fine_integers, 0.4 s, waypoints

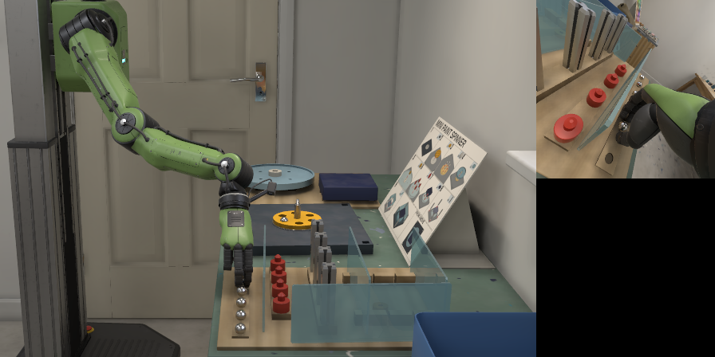R 500 -642 27, 0 0 -100, 10 -99 0, 27, tips 15 26 124, 23 68 125, 6 68 125, -10 40 66. Base. Camera 597 -2056 627, -3 96 -27, 100 4 1
50016,-64195,2713,-31350,-1608,34,2674,1504,2605,12408,2349,6751,12508,594,6806,12507,-979,4010,6596,0,0,0

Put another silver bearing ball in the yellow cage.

50020,-64206,2718,-31354,-1603,37,1316,1513,3273,12412,2350,6028,12512,592,5969,12511,-979,4020,6645,-1,0,-3
